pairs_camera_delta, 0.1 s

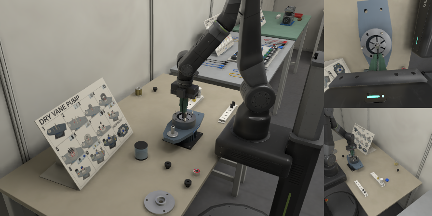R 95 6 1308, -1 87 49, 87 25 -43, 3. Base. Camera 799, 1 -88 -48

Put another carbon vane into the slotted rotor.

position x=+0 y=+3 z=+1 rotation rx=+0.0 ry=-0.1 rz=+0.1 grip=-3 | base forward=+0 left=+0 turn_left=+0.0
